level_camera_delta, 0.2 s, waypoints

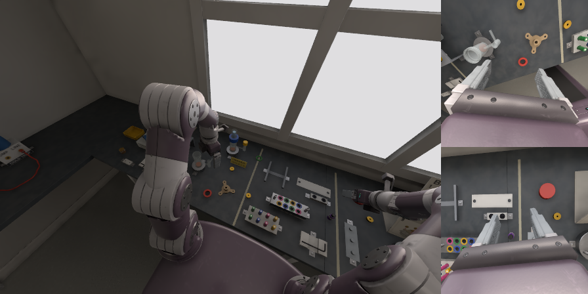R 580 638 281, 16 85 51, 96 -1 -29, 64. L -46 572 439, -1 100 -1, 53 0 -85, 94. Base. Camera 794, 0 75 66, 100 0 0

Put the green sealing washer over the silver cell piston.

R461500539501491501500 L500500500500500500500 B500500500
